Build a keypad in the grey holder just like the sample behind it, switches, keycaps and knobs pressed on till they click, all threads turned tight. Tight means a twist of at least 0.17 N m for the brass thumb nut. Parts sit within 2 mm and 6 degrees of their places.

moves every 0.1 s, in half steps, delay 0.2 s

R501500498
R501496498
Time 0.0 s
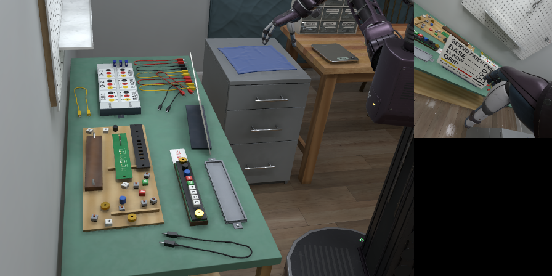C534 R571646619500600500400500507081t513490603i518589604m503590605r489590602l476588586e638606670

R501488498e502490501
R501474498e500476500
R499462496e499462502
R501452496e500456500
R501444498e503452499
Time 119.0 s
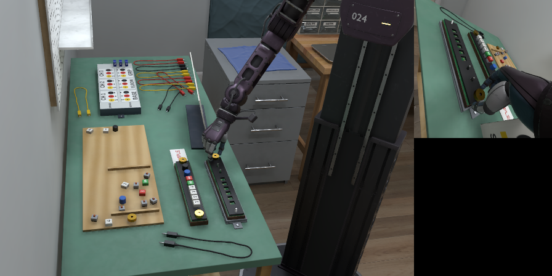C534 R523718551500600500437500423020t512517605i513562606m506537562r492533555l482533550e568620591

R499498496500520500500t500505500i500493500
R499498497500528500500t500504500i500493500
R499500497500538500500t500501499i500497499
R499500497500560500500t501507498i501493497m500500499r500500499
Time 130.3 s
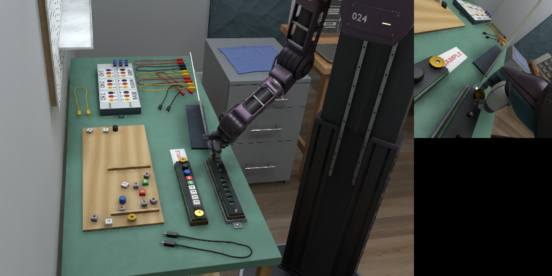C534 R523718551500600500478500598010t512523604i514554605m506538553r492535548l482534543e574637560

R499500497500472500500t499498500i500502500
R501500498500464500500t500495500i501503500
R501500498500450500500t500494500i500506500m500499502r500500502l500500501
R500498500500430500500t501495500i500506500m500500505r499500503l500500503
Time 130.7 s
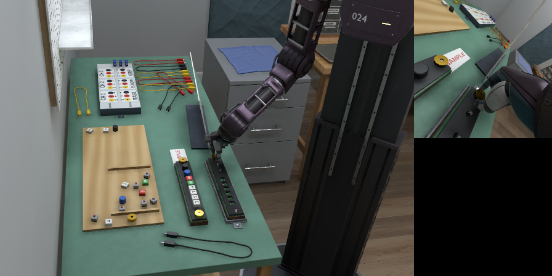C534 R522718551500600500468500595013t512522604i513556606m506538553r492534548l482534543e575636562

R502498501500412500500t501498500m500500505r499499503
R502500501500406500500i500501499m500500505r499500505
R503500499500406500500i500499500m500500504l501498503
R501500498498406499500m500499504e466458571
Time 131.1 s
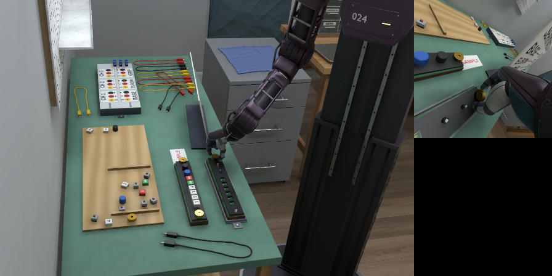C534 R522718551500600501429500570021t512517604i513562606m506538557r492534551l482534545e576632573

R501498498498406499500r500500502
R501498498498406499500l500500501
R501500498500406500500e451460541
R499500497499406502500
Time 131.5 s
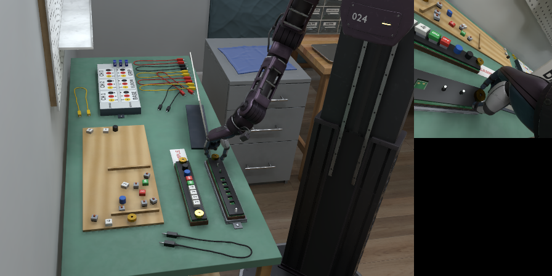C534 R522718551500600500401500512020t512517604i513562606m506537561r491534555l482532548e570624586

R498498499499406502500l500501501
R499498497498406499500
R502500501501426498500
R505502504503460499500
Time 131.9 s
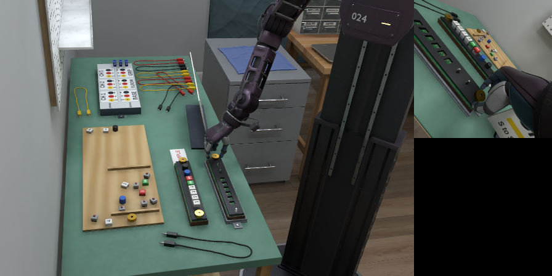C534 R522718551499600500415499448020t512517604i513562606m506537562r491534555l482532549e563618592

hold
hold
hold
R499498497500504500500t500505500i499494499
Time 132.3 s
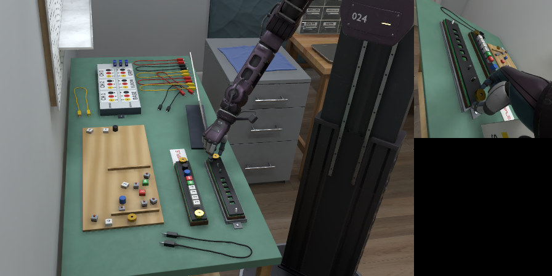C534 R523718551500600500437500422020t512517604i513562606m506537562r491534555l482533550e567620591

R501498498500510500500
R501498498500514500500i500494500
R501500496500518500500t500504500i500496500
R499500496500526500500t500503500i500501500e466486508
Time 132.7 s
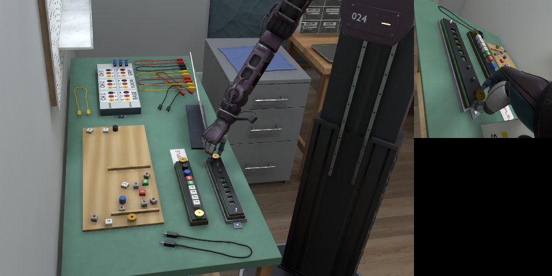C534 R522718551500600500434500424014t513520604i512558605m506537562r491534555l482533550e566619592

R499500497500538500500t500501500
R499500497500560500500t501504499i501494499
R501500498500580500500t502510497i502487497m500500498r500500498l500500498
R503500497501592498500t502515496i502484496m500500497l501500498
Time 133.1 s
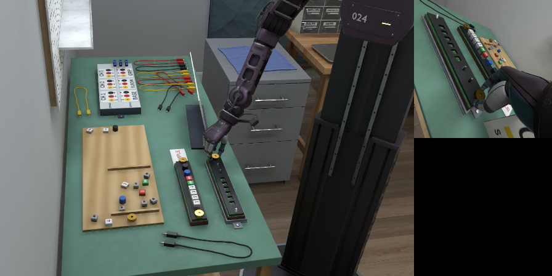C534 R522718551500600500422499438012t512522605i512557605m506537562r491534555l482533550e561617593

R504500495501594498500t503515496r500500497e537532470
R502500494500594500500m500500497l501501498
R502500494500592500500m500500497r500500498
R502500494500594500500i502486495r500500498l500500498e538544441
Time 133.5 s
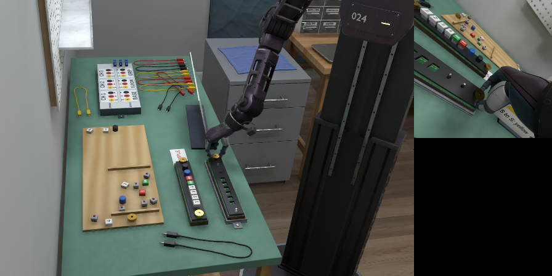C534 R522718552500600500400500494010t510523604i513554605m506537559r492534554l482533548e565621589

R500500494500594500500m500500497r500500498l500500498
R500500494500596500500
R500500494500594500500t505514496m500500498r500500498l500500498
R500500494502594501500e497532421
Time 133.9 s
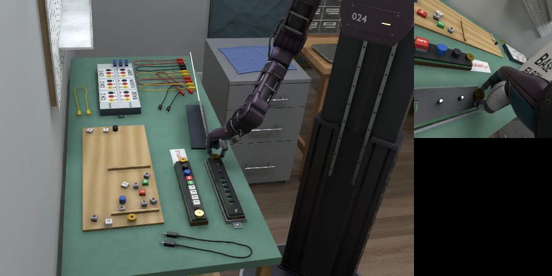C534 R523718552500600500417500556009t510523604i513553605m506537556r492534551l482533546e573629579

R497498495502588501500m500501498r500501498l500501499e494528418
R497498495500558500500
R499500496
hold
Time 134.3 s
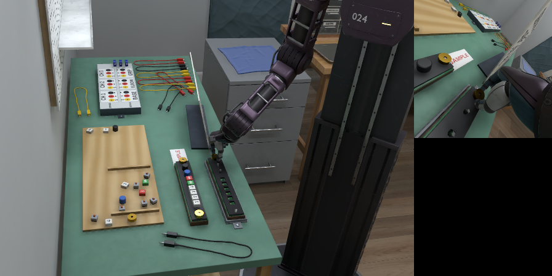C534 R523718551500600500468500595010t511523604i513553605m506537554r492534549l482534544e574636563

R499500497500500500500r500501499l500501499
hold
R497500495500494500500t502507498i501493498
R499500496500482500500t499500500i500499500r500499501l500499501
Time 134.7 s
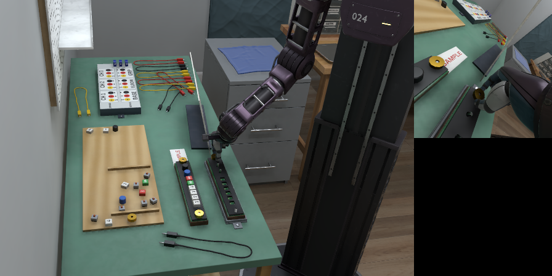C534 R523718551500600500478500598010t511523604i513554605m506538553r492535548l482535543e574637560

R499500497500472500500t500498500i500502500r500499501l500499501
R499500497500464500500t500495500i500503500
R499500497499450502500t501494500i500505500m500499502r500500502l500500501
R501500498499428502500i500505500m500500505l501498502
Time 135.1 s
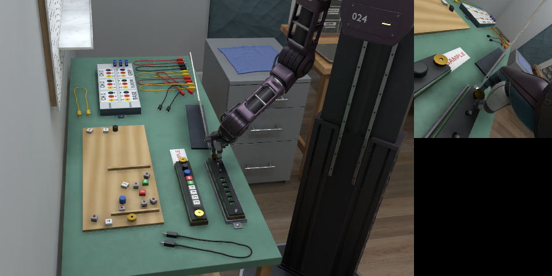C534 R523718551501600500468500595012t511522604i512556605m506538553r492535549l482534544e575636562

R502500501500412500500t501498500r500501504l501499505
R502498501500408500500i500501500m499500505r500500503
R501498498500406500500m499500505r500500503l500500503e475458576
R501500498500404500500
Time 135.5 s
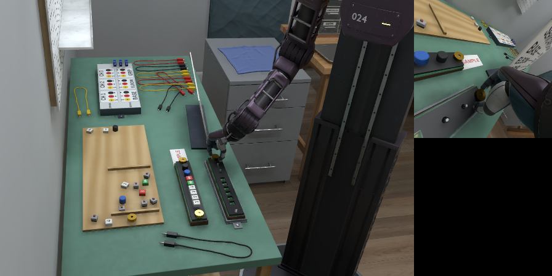C534 R522718551500600500429500571020t512517604i512562605m506537557r492535551l482533546e576632573

R501500498500404500500m500500503r500500502l500500501
R501500498500406500500l500500501
R501498498498406499500e450460542
R500498500498406499500r500499501
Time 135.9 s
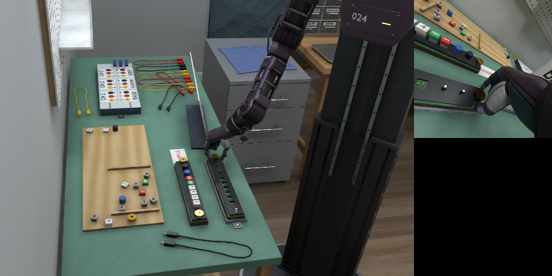C534 R522718551500600501401500512020t512517604i512562605m505537561r492535554l482533549e570624586

R498498499498406499500
R497500495499406502500
R502500501500424500500
R507500504503460499500
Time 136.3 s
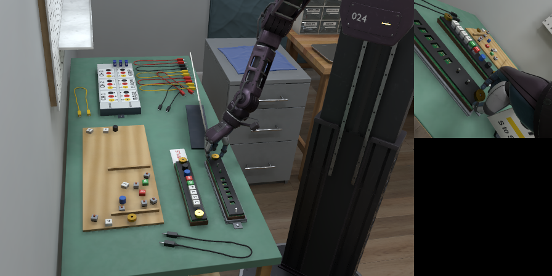C534 R522718551500600500414499448020t512517604i512562605m505537562r492534555l482533550e562618592

hold
hold
hold
R499500497
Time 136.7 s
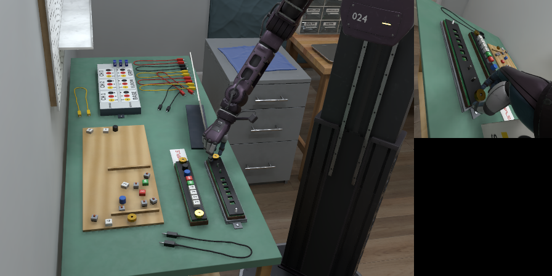C534 R523718551500600500437500422020t512517604i512562605m505537562r492534555l482533550e566619591

R501500498500502500500t500504501i500495500
R501500498500504500500
R501498498500508500500t500504500i500494500
R499498496500514500500t500505500i500494500
